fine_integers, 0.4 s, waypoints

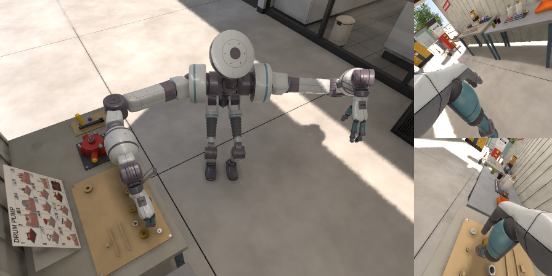R 875 -408 73, 2 0 -100, 94 35 2, 17, tips 21 32 153, 23 84 155, 9 54 93. L 508 569 259, 0 0 -100, -100 0 0, 119, tips 21 14 152, 30 -130 154, 6 -130 154. Base. Camera 1401 -158 1230, -66 1 -75, 2 100 0
87465,-40798,7328,17856,25649,225,1700,2133,3182,15276,2258,8426,15484,891,5418,9272,50788,56871,25878,-22207,22208,18,11900,2139,1353,15193,2989,-12959,15360,577,-13010,15448,0,0,0

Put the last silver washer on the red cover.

91137,-38070,5962,16450,26571,409,1754,2145,3158,15279,2225,8409,15480,885,5488,9194,50782,56847,25890,-22211,22214,-2,11900,2139,1353,15193,2989,-12959,15360,577,-13009,15449,0,-3,-2
